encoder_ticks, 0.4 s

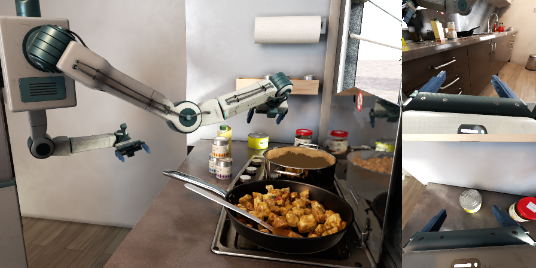R joints 55 17 50 51 -94 -65, 808 -307 1052, 28 62 -74, 88 -46 -6, 110. L joints -2 8 91 91 -93 79, 425 91 870, -6 -99 -12, -98 8 -17, 110. Torso joints 829. Camera -113 -1245 1336, 53 81 -26, 83 -55 0
2679,2244,2619,2633,980,1309,110,2023,2137,3087,3080,992,2946,110,829

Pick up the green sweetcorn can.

2703,2194,2529,2586,1050,1234,110,2037,2022,2952,3053,1056,2935,110,829
